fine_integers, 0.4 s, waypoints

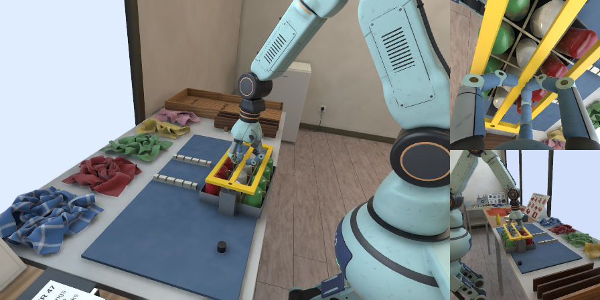R 373 -157 904, 4 1 -100, 100 -7 4, 8, tips 0 -20 133, 6 6 132, -5 6 133. Base. Camera 265 562 1331, 20 -86 -47, -96 -26 8
37299,-15725,90417,22864,21257,639,790,0,-2027,13279,585,576,13218,-473,566,13255,0,0,0

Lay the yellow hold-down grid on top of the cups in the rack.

37376,-15739,90289,22865,21262,631,953,0,93,11838,-1579,-956,10723,1718,-1044,10659,-3,-19,0
